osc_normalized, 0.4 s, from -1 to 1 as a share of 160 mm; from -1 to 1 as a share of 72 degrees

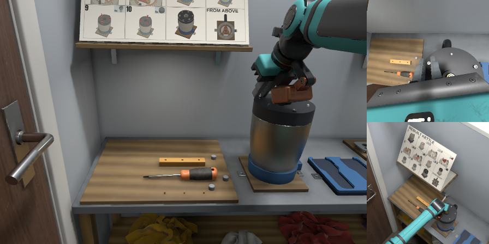R 486 147 244, 49 31 -82, 54 -84 0, 15. Base. Camera -225 185 451, 89 22 -41, 25 -97 3

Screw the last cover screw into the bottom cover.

[-0.005, 0.004, 0.000, -0.002, 0.001, 0.442, 0.74, 0.000, 0.000, 0.000]
